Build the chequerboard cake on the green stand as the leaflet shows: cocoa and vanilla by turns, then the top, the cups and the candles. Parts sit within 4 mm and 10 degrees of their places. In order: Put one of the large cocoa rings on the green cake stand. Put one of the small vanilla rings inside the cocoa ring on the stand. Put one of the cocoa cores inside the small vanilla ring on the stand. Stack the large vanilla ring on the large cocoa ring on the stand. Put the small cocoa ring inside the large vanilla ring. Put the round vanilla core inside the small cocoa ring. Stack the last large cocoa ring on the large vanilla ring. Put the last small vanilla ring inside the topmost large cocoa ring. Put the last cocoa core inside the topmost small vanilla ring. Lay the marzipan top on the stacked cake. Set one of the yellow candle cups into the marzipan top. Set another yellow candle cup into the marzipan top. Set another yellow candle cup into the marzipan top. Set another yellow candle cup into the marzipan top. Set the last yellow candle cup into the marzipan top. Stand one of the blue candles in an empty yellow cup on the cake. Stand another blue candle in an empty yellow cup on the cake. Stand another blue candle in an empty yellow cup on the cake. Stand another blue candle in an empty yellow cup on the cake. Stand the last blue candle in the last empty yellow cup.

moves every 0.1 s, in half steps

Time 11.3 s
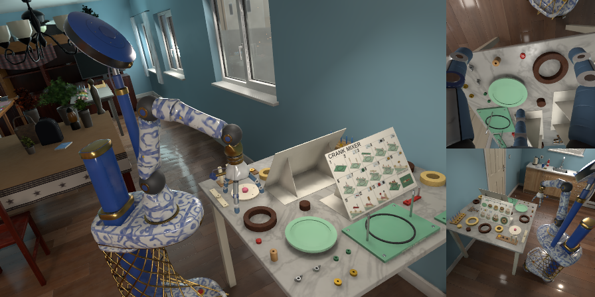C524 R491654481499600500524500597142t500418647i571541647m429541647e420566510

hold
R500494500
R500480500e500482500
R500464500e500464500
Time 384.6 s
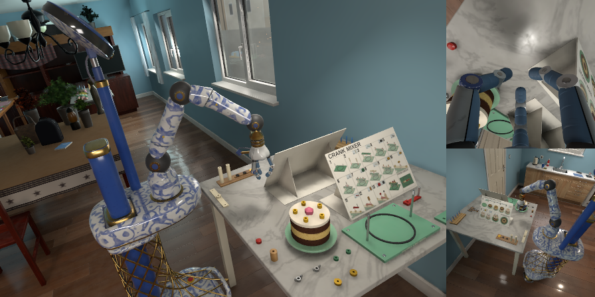C524 R514669543501600500568499574030t500477646i520511646m480512646e445563541

R447506591500480502500
R449506591500480502500
R451506591500480502500
R451508591502480502500
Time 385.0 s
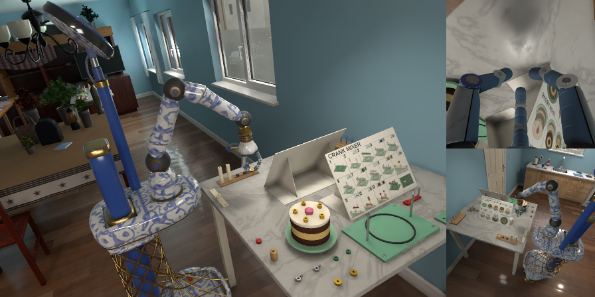C524 R502670563501600499556500583030t500477646i520511646m480512646e439560547

R453508591502482502500
R455508591500482502500
R458506584500482502500
R466506570502484500500
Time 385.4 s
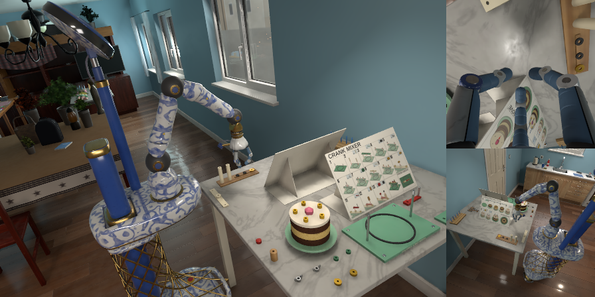C524 R492672581500600499544501590030t500477646i520511646m480512646e435559553

R475504551502490500500
R484502533502494502500
R493500514
hold
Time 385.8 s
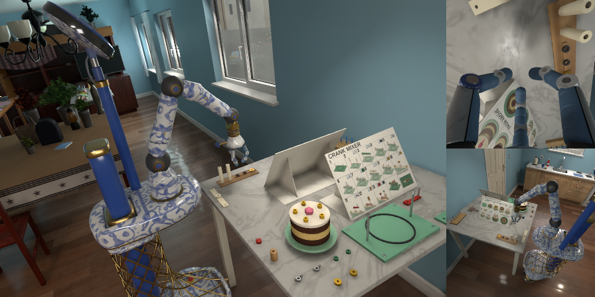C524 R489673587500600500540500592030t500477646i520511646m480512646e435559555

R500500498500500500500
hold
R500500500
hold
B500502497
B499506493
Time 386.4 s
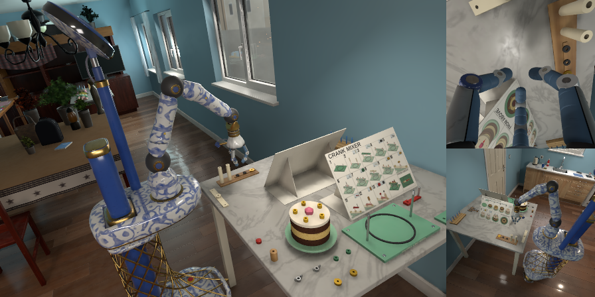C524 R489673587500600500541500591030t500477646i520511646m480512646e435559555

B498509489
B498512486
B498515482
B497518478
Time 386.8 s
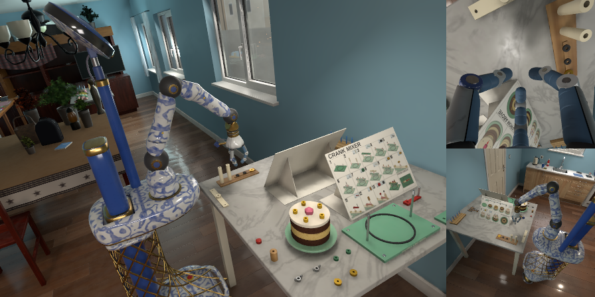C524 R488673587500600500545500589030t500477646i520511646m480512646e432559557

B497521475
B496524471
B496527467
B496529464
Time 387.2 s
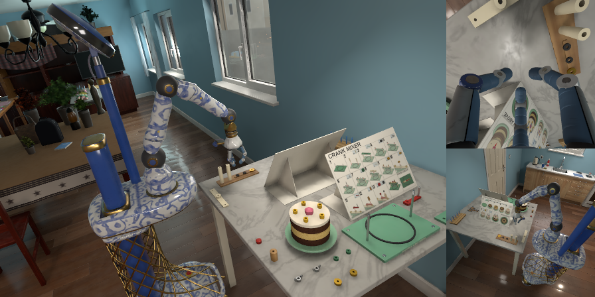C524 R486673587500600500553500585030t500477646i520511646m480512646e428559562

B496532461
R500500500 B495535458
B495537456
B495539453
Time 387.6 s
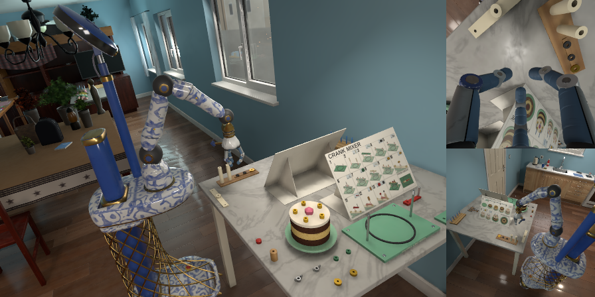C524 R483673587500600500564500577030t500477646i520511646m480512646e423559570

B494541450
B494543448
B494545445
B494546444
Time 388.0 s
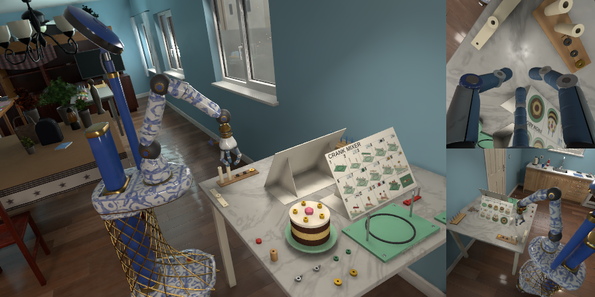C524 R480673587500600500575500566030t500477646i520511646m480512646e417559580

B494548442
B494549441
B494550440
B494551439
